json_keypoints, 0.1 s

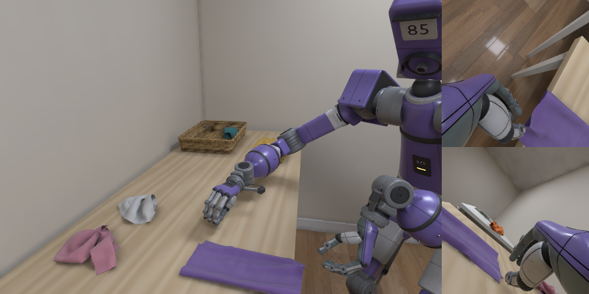R 653 -241 854, 65 27 -71, 57 45 69, 18, tips 15 30 124, 21 63 125, 4 64 125, -13 63 122. L 504 45 852, 63 -63 -45, -8 -63 77, 15, tips 15 -31 124, 21 -62 125, 4 -62 125, -12 -62 122. Base. Camera 1008 447 1333, -46 -83 -30, -87 49 -3
{"right": {"points": [575.7, -273.5, 939.7, 642.3, -250.0, 840.8, 664.2, -232.7, 867.1], "thumb": [15.0, 30.2, 124.2], "index": [20.9, 63.3, 125.2], "middle": [4.0, 63.8, 125.1], "ring": [-12.6, 63.4, 122.1]}, "left": {"points": [428.9, 121.6, 906.2, 502.5, 34.3, 865.4, 505.3, 56.5, 838.1], "thumb": [15.4, -31.3, 124.2], "index": [21.0, -61.7, 125.3], "middle": [3.7, -61.6, 124.9], "ring": [-12.2, -62.1, 121.9]}, "base": [0.0, 0.0, 0.000]}

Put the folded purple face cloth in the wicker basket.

{"right": {"points": [573.7, -270.6, 940.6, 638.2, -248.6, 839.2, 664.3, -227.9, 870.7], "thumb": [15.0, 24.2, 124.2], "index": [20.9, 69.3, 125.2], "middle": [4.0, 69.8, 125.1], "ring": [-12.6, 70.4, 122.1]}, "left": {"points": [429.2, 121.5, 907.8, 501.6, 31.4, 868.9, 506.1, 59.4, 836.4], "thumb": [15.4, -25.3, 124.2], "index": [21.0, -67.7, 125.3], "middle": [3.7, -68.6, 124.9], "ring": [-12.2, -69.1, 121.9]}}
